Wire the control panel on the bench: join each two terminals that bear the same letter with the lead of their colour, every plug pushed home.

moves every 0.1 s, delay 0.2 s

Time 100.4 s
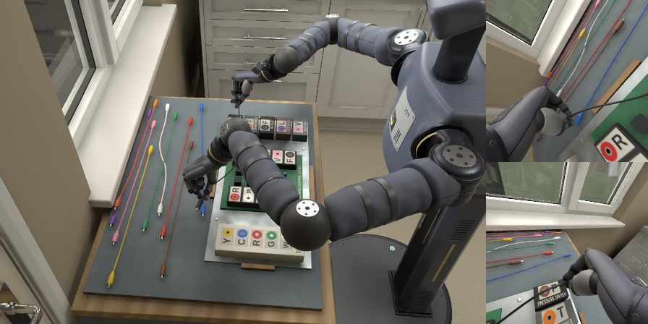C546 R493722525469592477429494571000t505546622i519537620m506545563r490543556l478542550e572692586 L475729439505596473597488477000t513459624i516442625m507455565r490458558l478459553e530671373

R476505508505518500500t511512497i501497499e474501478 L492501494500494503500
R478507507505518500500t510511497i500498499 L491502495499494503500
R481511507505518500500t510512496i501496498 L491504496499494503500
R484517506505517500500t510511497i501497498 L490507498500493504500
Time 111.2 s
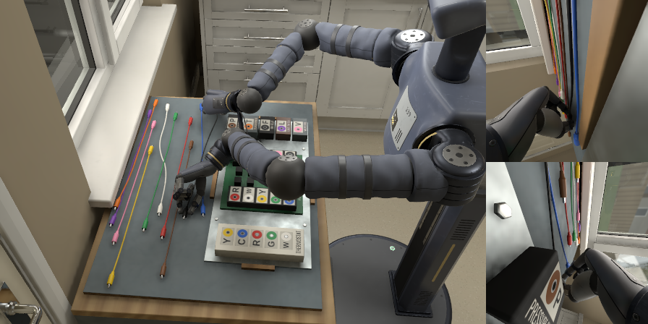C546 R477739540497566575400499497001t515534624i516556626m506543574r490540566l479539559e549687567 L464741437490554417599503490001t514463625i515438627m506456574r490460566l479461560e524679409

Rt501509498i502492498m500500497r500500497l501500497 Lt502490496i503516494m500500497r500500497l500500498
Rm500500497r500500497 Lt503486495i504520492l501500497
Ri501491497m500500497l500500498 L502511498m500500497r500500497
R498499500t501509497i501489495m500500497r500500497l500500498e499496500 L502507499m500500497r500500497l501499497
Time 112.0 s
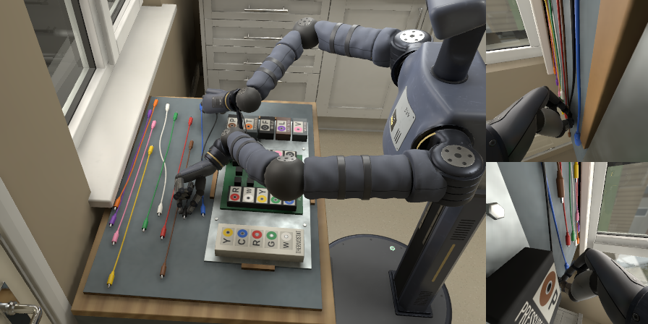C546 R477738540498566575400499497000t514539623i518550624m506544566r490540559l479540553e549686567 L464741437490555417599501489000t515460624i516439627m506456569r490460561l479460555e524679408

Rt500499502i499501501m500500509r500499508l500499507 Lt500493498i500511497m500500497r500499498l500499498
Rt500501501 L500499500t501493498i500509498m500500497
Rt501503501 Lm500499499r499498499l500499499
Rt501505500 Ll500499500
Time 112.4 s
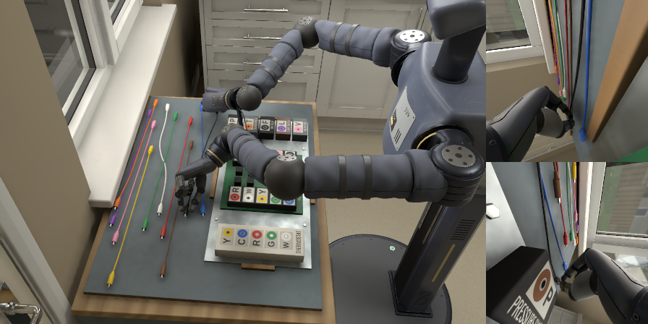C546 R477737540498566575400500497000t514538624i517551625m506543570r490540562l479539556e549685568 L464738437491555417599500489000t515463624i516441627m506456565r490460558l479460552e524677407

Rt500501500i500499500 Lm500500501
Rt501507497i501492497m500500499r500500499l500500499
Rt501505498i501493498m500500497r500500497l501500497
Rr500500498l501500498 Lt501491497r500500501
R500497500t501503499i501498499 Lt501487495i502513495r500499500
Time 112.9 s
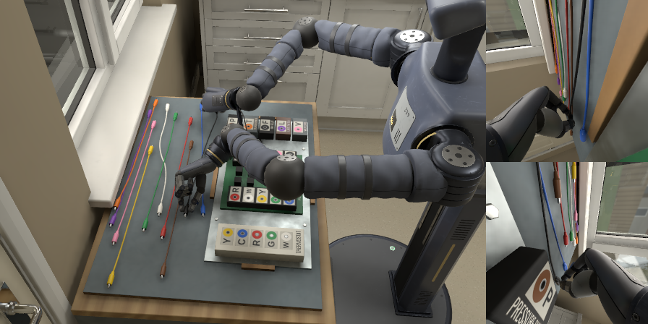C546 R477737540498566575400500497000t515540624i517551625m506544574r490540565l478539559e549685568 L464738437491555417599500489000t515463625i516441627m506456565r490458557l478459552e524677407

R500492500t500497500i499505500m500500501r500500501l500500501 Lt502485494i503515494m500500499r500499499
R500487500498499500500t500491500i498513501m500500503r500500502l500500502 Ll500500499
R501483500496498499500i498514500 Lm500499498
R501483501492497499500r500500502 Lt501486495r500499499
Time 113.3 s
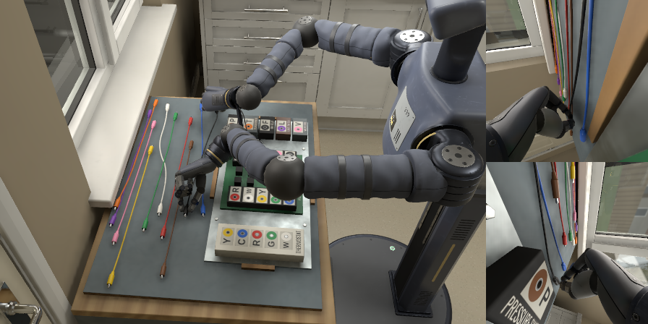C546 R477736540498566575400500497000t515538624i517550625m506544571r490540564l479539557e549684568 L464738436491555417599500489000t515462624i516441626m506456565r490458557l478459552e523677407

R501485501487496499500
R501487502484495498500
R501487502483494498500
R501489502483493498500
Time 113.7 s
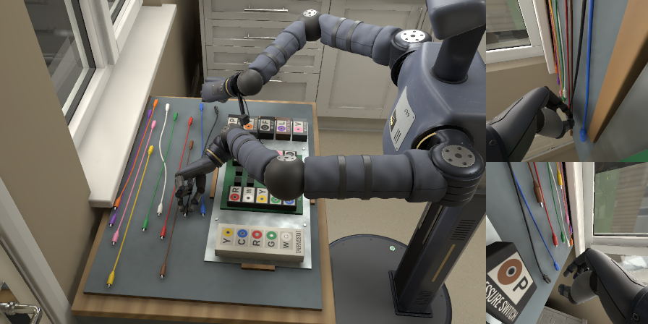C546 R477729540495574567400500493008t515531624i515563625m506544574r490540566l479539559e553681573 L464738436491555417599500489000t515462624i517441626m506455563r490457556l478459551e523677407

R501490502483494498500
R500492502486495498500
R500494501491497499500
R500497500495498499500e504494504
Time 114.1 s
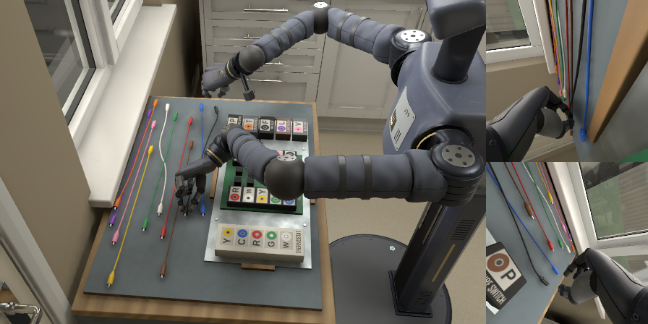C546 R477725540493589545401500483008t515530624i515563625m506544574r490540566l479539559e561679581 L464738436491555417599500489000t515462624i517441626m506455563r490457556l478459551e523677407

hold
hold
hold
hold
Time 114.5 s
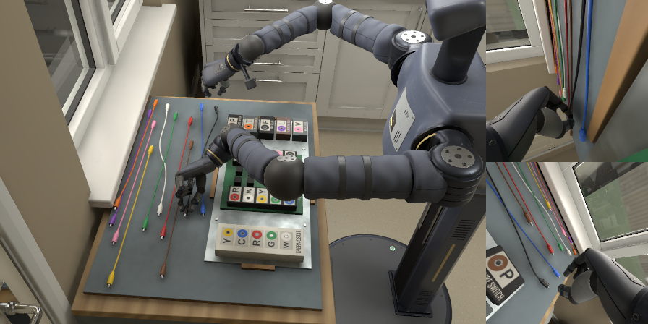C546 R477723540493593537402500480008t515530624i515563625m506544574r490540566l479539559e563678583 L464738436491555417599500489000t515462624i517441626m506455563r490457556l478459551e523677407

hold
Lt502486495i501515495
hold
hold
hold
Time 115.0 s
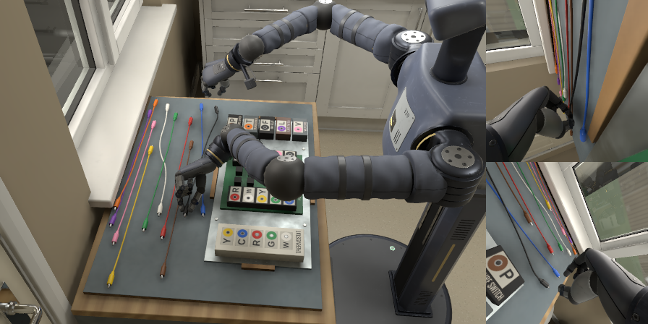C546 R477723540493593537402500480008t515530624i515563625m506544574r490540566l479539559e563678583 L464738436491555417599500489000t515462624i516441626m506455563r490457556l478459551e523677407

R501504500504500501500t501498500i500502500
R501508500508501502500
R502514499512501503500t500498500
R502517498515500503500
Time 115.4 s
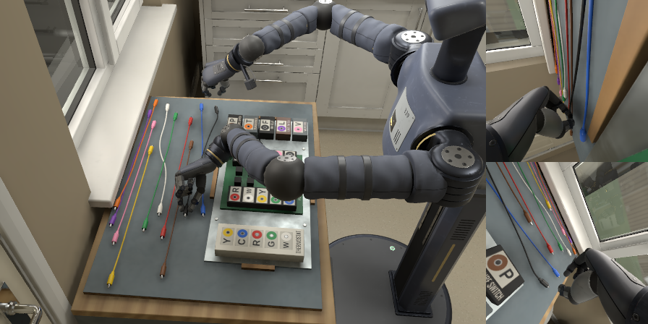C546 R477724540492592539402500480009t515530624i515564625m506544574r490540566l479539559e563678583 L464738437491555417599500489000t515462624i515440626m506455563r490457556l478459551e523677407

R503519498517500503500
R502519499517501504500
R502519498515501503500
R502518499512500502500
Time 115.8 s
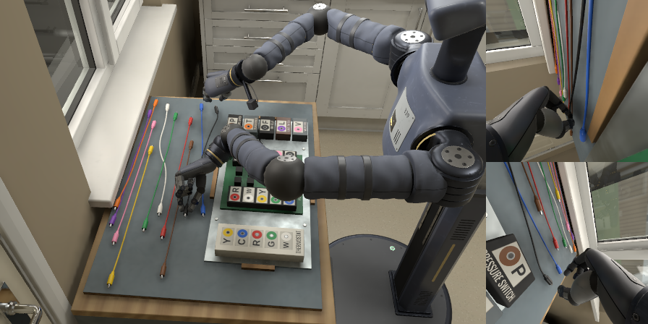C546 R478730540489581557402500481011t515528624i515565625m506544574r490540566l479539559e559681579 L464738437491555417599500489000t515462624i515440626m506455563r490457556l478459551e523677407

R501515500507500502500
R500512500503500501500
R497507499502500500500
R494504498504500500500
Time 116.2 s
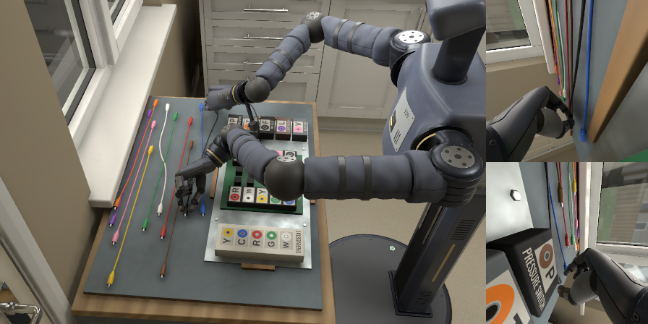C546 R478738540486569571402499481012t515528624i515565625m506544574r490540566l479539559e555685575 L464738436491555417599500489000t515462624i515440626m506455563r490457556l478459551e523677407

R492502497505500501500
R492502497506500501500
R495503498508500502500
R499505499509500502500
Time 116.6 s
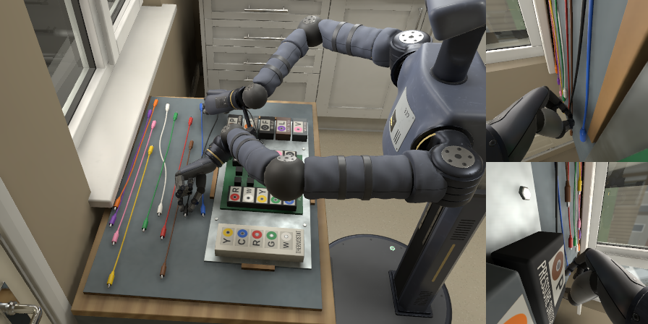C546 R476740540486565574402500481012t515528624i515565625m506544574r490540566l479539559e553687572 L464738436491555417599500489000t515462624i515440626m506455563r490457556l478459551e523677407

R500508499506500501500t501501500
R500509500503500501500
R501511500i500501501
R500512501t502505500i500498501e499501498
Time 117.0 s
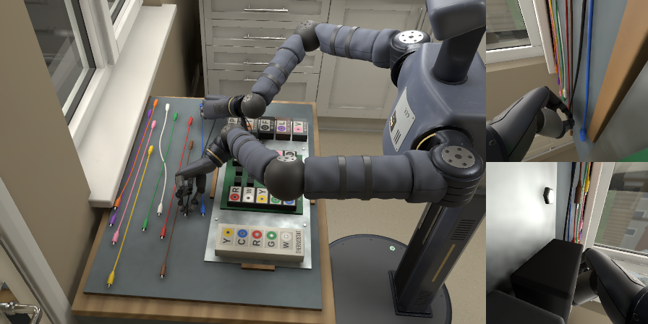C546 R475741539484556581402499481012t514527624i515564625m506544574r490540566l479539559e550689568 L464738436491555417599500489000t515462624i515440626m506455563r490457556l478459551e523677407

R500512501t502506500i500497500
Ri501495500
Rt502507500i501494500
Rt502506500
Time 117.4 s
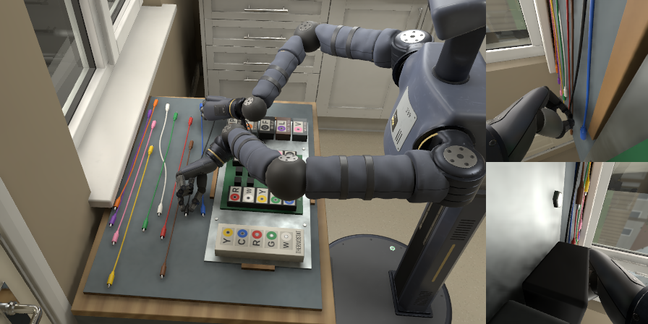C546 R475741539483555582402497482010t513529625i515564626m506544574r490540566l479539559e550689567 L465738436491556417599500489000t515462624i515440626m506455563r490457556l478459551e523677407

R501513502t502506500i501493500
Rt502507499i501492499
Rt501507499i501491499
Rt501503499
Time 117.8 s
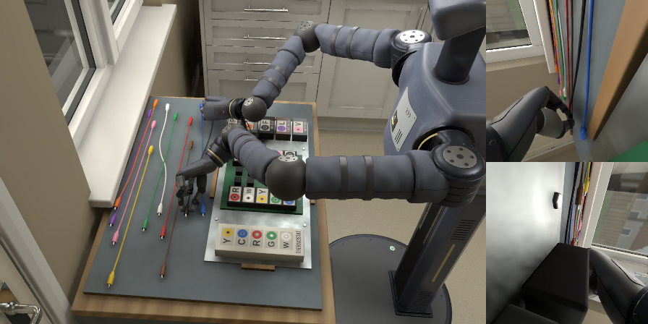C546 R474741539483554582402497481004t513534625i515561627m506544574r490540566l479539559e549689567 L465738436491556417599500489000t515462624i515440626m506455563r490457556l478459551e523677407

Rt502507497i502488496m500500499r500501499
Rt502513496i503483494m500500497r500500497l500500497
Rt503516494i504480492
R502512502t502514495m500500497r500500497
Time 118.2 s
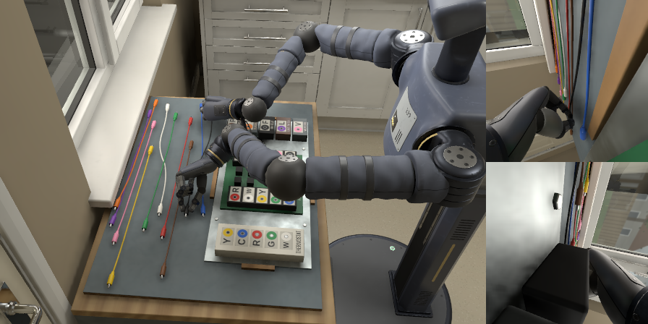C546 R474741539482554582402496481000t514537625i515560627m506544574r490540566l479539559e549689567 L465738436491556417599500489000t515462624i515440626m506455563r490457556l478459551e523677407

R502507502t502514495m500500497r500500497l501501498
R502502502m500500497l501501498
R502496502m500500497r500500497l500501498
R502492502
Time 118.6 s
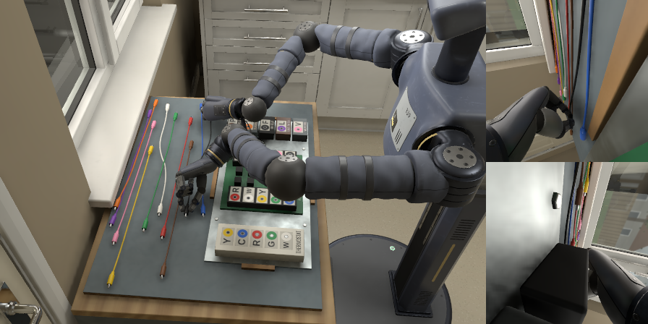C546 R474741539483555582402497481000t514539624i515560627m506544570r491540562l479540556e550689567 L464738436491556417599500489000t515462624i515440626m506455563r490457556l478459551e523677407

R501492501i502481493m500500497r499500497l500500498
Rt502510497i500486495m500500497l500501498
Rt502506498i500490497m500500497r500501498 Lt501485495i502514496
Rt502507498r500502499
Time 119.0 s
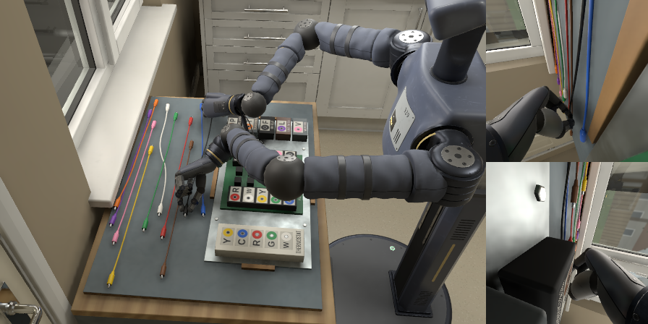C546 R475738540484556582402499481000t514538624i517559627m506544567r490540559l479541553e550687569 L464738437491555417599500489000t515462624i515440626m506455563r490457556l478459551e523677407

Rt502509497
Rm500500501 Li503516495
Rt502511497i502489497 L500499500
R500497500t502515495i502485495r500501500 L500497500
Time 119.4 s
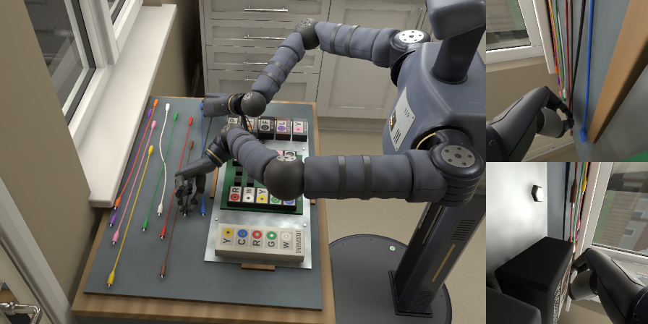C546 R475738540484556581402499481000t515537624i516559626m506544564r490541557l478542552e550687569 L464738437491555417599500489000t515461624i515439627m506455563r490457556l478459551e523677407

R500495500i502484494m500501499r500501499 L500494500
R501493500m500501498l500500499 L501493500
R501493500t502515495 L501494500
R500495500 L500496499
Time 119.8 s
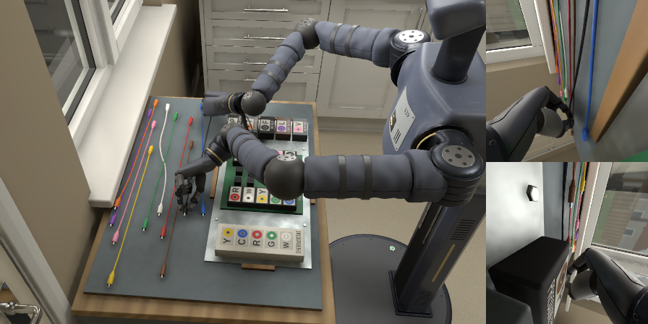C546 R475737540484556581402499481000t515537624i516559626m506544565r490542557l478542552e550687569 L464737437491555417599500489000t515461624i516439627m506455563r490457556l478459551e523676407

hold
hold
hold
hold
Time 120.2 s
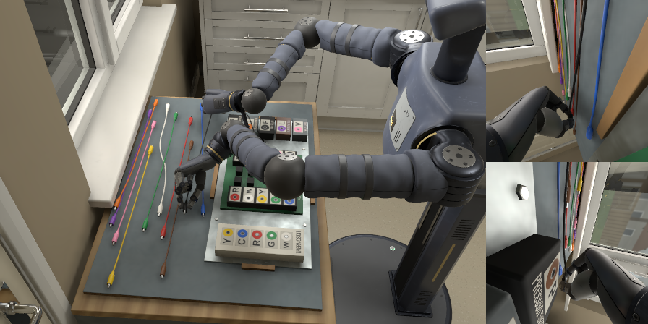C546 R475735540484556581402500481000t515537624i516558626m507545563r490542556l478542551e550686569 L464735436491556417599500489000t515461624i516439627m506455563r490457556l478459551e523675406

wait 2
R500495499499500500500 L500495501501500500500
R501488497497500500500 L501488503503500500500
R502478496494501499500 L502478504506500499500
R504472495490502499500e504485508 L504471506510500498500
R505468495487502499500 L508469507513500498500
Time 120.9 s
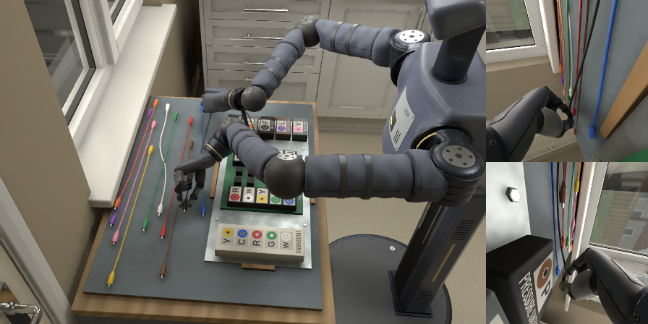C546 R475733539484557580402499481000t515537624i516558626m507545563r490542556l478542551e550685570 L464733437491557418599500489000t515461624i516439627m506455563r490457556l478459551e523674405

R506468494484502499500 L511469508516501498500e502481479
R507469495483502499500 L512469509517501498500e503483478
R508470495482502499500 L513470509518500497500e504486478
R509471496481503499500 L514472509519500497500
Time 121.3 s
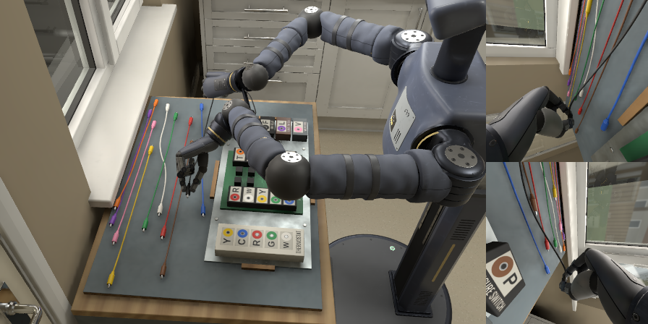C546 R477721536487572568401497484000t515537624i516558626m507545563r490542556l478542551e553679573 L467721441492572431599500488000t515461624i516439627m506455563r490457556l478459551e524666398

R510473496481503499500 L516473509519501497500
R511476496482503499500 L519476510518501497500
R513480496481502499500 L523480510518500497500t502486495
R516484497481502499500 L527484511518500497500
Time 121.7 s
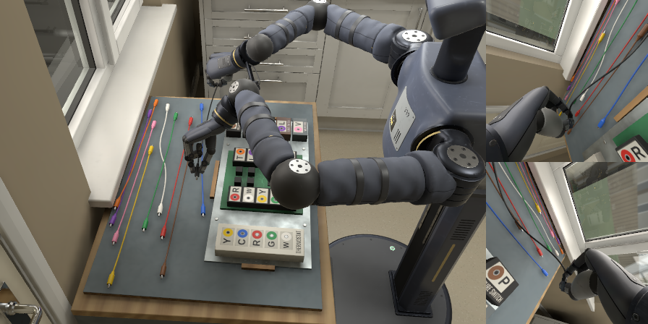C546 R481709534490588546401495489000t515537624i516558626m507545563r490542556l478542551e558675579 L474709446495588453599499487000t515461624i516439627m506455563r490457556l478459551e526662388

R517487498482503499500 L529487512518501497500t503484493i503519493
R517488498482503499500 L529488513519501497500t502486495i502516495e506504481
R517489497481502498500 L530488512519500497500t502484493i502519493e506504483
R518490497481502498500 L531490513518501497500t503481492i502521492e506506483
